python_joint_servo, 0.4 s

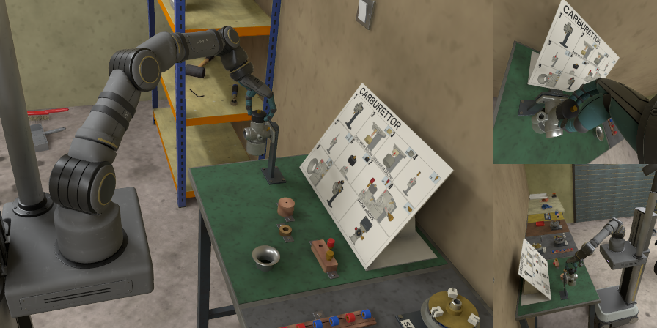R joints -56 48 -24 56 -20 74 86, 526 302 218, 0 0 -100, 76 -65 1, 37, tips 14 13 105, 20 63 106, 5 62 106. Torso joints 579. Base. Camera 89 -865 903, 27 78 -56, 95 -29 6
arm.servo_j([-0.982, 0.830, -0.425, 0.978, -0.346, 1.284, 1.494])
arm.gripper.move(0.037)
arm.move_thumb(0.014, 0.013, 0.105)
arm.move_index(0.020, 0.063, 0.106)
arm.move_middle(0.005, 0.062, 0.106)
torso.move(0.579)
base.move(0.000, 0.000, 0.000)

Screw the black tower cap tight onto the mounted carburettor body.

arm.servo_j([-0.758, 0.490, -0.165, 1.475, -0.316, 0.614, 0.650])
arm.gripper.move(0.050)
arm.move_thumb(0.013, 0.008, 0.104)
arm.move_index(0.020, 0.070, 0.105)
arm.move_middle(0.005, 0.070, 0.105)
